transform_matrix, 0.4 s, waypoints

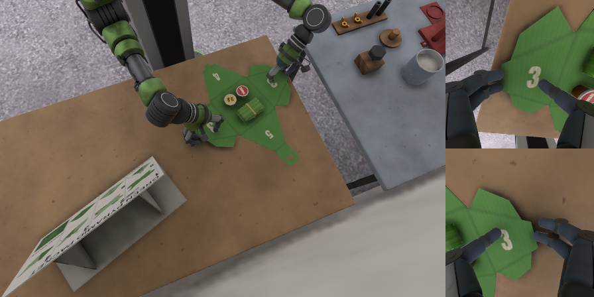R 461 -170 787, 23 7 -97, -18 -98 -12, 53, tips 0 -38 136, 12 37 137, -12 28 136. L 435 182 785, 1 -12 -99, 3 -99 12, 54, tips 0 38 136, 12 -33 137, -12 -33 137. Base. Camera 733 -329 1655, -22 19 -96, 61 79 2
right matrix: 0.957 -0.182 0.225 0.461 -0.203 -0.976 0.074 -0.170 0.207 -0.116 -0.971 0.787; gripper: 0.053; thumb: 0.000 -0.038 0.136; index: 0.012 0.037 0.137; middle: -0.012 0.028 0.136
left matrix: 1.000 0.028 0.007 0.435 0.029 -0.992 -0.119 0.182 0.004 0.119 -0.993 0.785; gripper: 0.054; thumb: 0.000 0.038 0.136; index: 0.012 -0.033 0.137; middle: -0.012 -0.033 0.137
base: 0.000 0.000 0.000

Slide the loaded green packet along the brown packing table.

right matrix: 0.961 0.186 0.203 0.385 0.183 -0.982 0.036 -0.161 0.207 0.002 -0.978 0.827; gripper: 0.056; middle: -0.012 0.035 0.137
left matrix: 0.999 0.025 0.030 0.503 0.027 -0.996 -0.083 0.163 0.028 0.083 -0.996 0.832; gripper: 0.057; thumb: 0.000 0.039 0.136; index: 0.012 -0.036 0.137; middle: -0.012 -0.036 0.137
